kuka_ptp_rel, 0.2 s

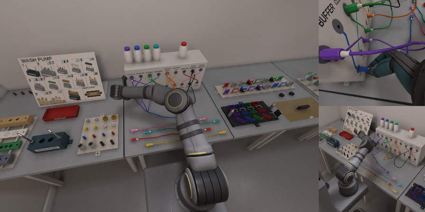R joints 2 68 61 72 81 -79 19, 622 199 78, 79 16 -59, -19 -85 -49, 0, tips 10 34 104, 13 49 106, 5 37 55. Torso joints 568. Base. Head -10 51. Camera 11 146 675, 62 -11 -77, -17 -98 0

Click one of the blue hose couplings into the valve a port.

PTP_REL {A1 -0.50, A2 0.53, A3 -0.19, A4 -1.67, A5 -0.01, A6 0.26, A7 -0.99}
GRIP(0.3)
